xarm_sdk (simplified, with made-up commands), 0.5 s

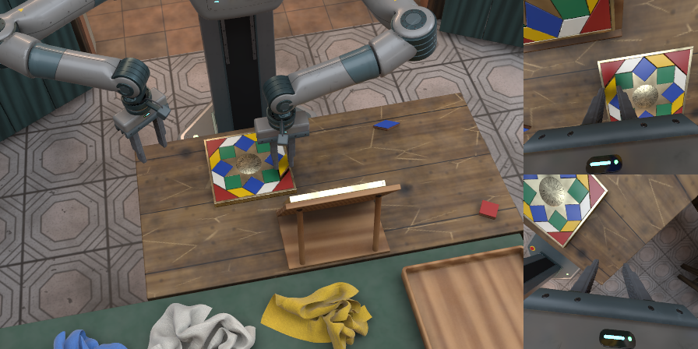R 488 -299 121, 0 0 -100, 57 -82 0, 57. L 545 26 46, 0 0 -100, -1 -100 0, 28. Base. Camera 1609 -151 1471, -59 7 -81, 18 98 -5
right.set_servo_cartesian([488.4, -299.3, 120.7, -179.9, -0.2, 34.9])
right.set_gripper_position(378)
left.set_servo_cartesian([544.6, 26.2, 45.8, 179.9, 0.0, -0.4])
left.set_gripper_position(185)
base.move(0.0, 0.0, 0.0)

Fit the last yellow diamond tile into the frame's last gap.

right.set_servo_cartesian([488.0, -299.9, 120.5, -179.9, -0.3, 34.8])
left.set_servo_cartesian([544.8, 25.9, 30.7, 179.9, 0.0, -0.4])
left.set_gripper_position(159)
